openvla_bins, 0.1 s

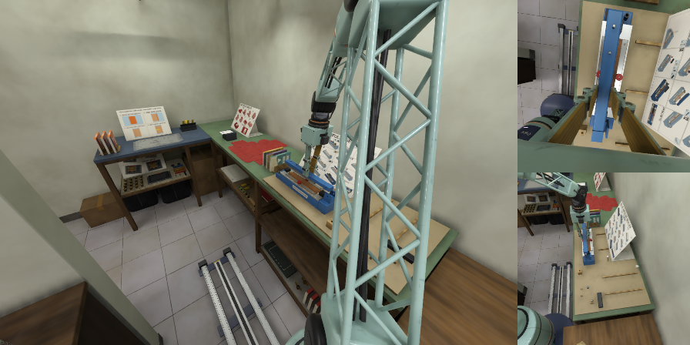R 263 -9 907, -2 85 53, 85 -27 46, 31. Base. Camera 648, 0 -85 -53

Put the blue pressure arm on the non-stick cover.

131 130 128 128 128 128 32 128 128 128
